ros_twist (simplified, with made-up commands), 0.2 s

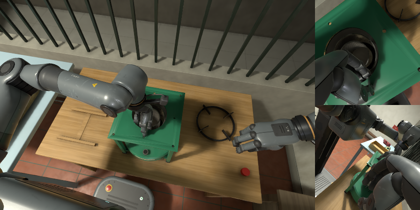R 377 -436 1023, -11 23 -97, -23 94 25, 26, tips 16 26 123, 25 68 124, 6 68 125, -13 40 67. L 360 -117 976, -66 -15 -74, -74 -5 67, 3, tips 18 -41 121, 25 -63 125, 6 -60 124, -14 -43 57. Base. Camera 180 -206 1520, 48 12 -87, 26 -96 1

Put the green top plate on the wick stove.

right_twist: {linear: {x: 0.000, y: 0.000, z: 0.000}, angular: {x: 0.00, y: 0.00, z: 0.00}}
right_gripper: {position: 0.026}
right_thumb: {thumb_x: 0.000, thumb_y: 0.000, thumb_z: 0.000}
right_index: {index_x: 0.000, index_y: 0.000, index_z: 0.000}
right_middle: {middle_x: 0.000, middle_y: 0.000, middle_z: 0.000}
right_ring: {ring_x: 0.000, ring_y: 0.000, ring_z: 0.000}
left_twist: {linear: {x: 0.001, y: 0.004, z: -0.014}, angular: {x: 0.00, y: 0.00, z: 0.00}}
left_gripper: {position: 0.000}
left_thumb: {thumb_x: 0.000, thumb_y: 0.000, thumb_z: 0.000}
left_index: {index_x: 0.000, index_y: 0.000, index_z: 0.000}
left_middle: {middle_x: 0.000, middle_y: 0.000, middle_z: 0.000}
left_ring: {ring_x: 0.000, ring_y: 0.000, ring_z: 0.000}
cmd_vel: {linear: {x: 0.000, y: 0.000}, angular: {z: 0.00}}
